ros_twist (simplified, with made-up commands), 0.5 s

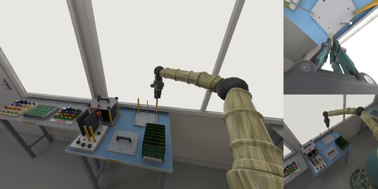R 908 -382 1079, -1 0 -100, 100 9 -1, 7. Base. Camera 138 -25 1555, 85 -23 -48, -26 -97 0

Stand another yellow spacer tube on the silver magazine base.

twist: {linear: {x: -0.001, y: -0.001, z: -0.064}, angular: {x: 0.00, y: 0.00, z: 0.00}}
gripper: {position: 0.000}
cmd_vel: {linear: {x: 0.000, y: 0.000}, angular: {z: 0.000}}
